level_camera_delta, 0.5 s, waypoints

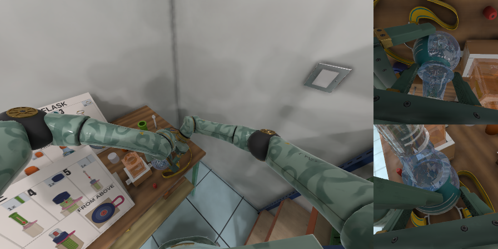R -98 549 322, -58 73 -36, -51 2 86, 90. L -125 494 309, -23 89 41, -88 0 -48, 68. Base. Camera 1392, 0 71 71, 100 0 0

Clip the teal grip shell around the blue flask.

R489498494500500500490 L493502496499500501486 B500500500
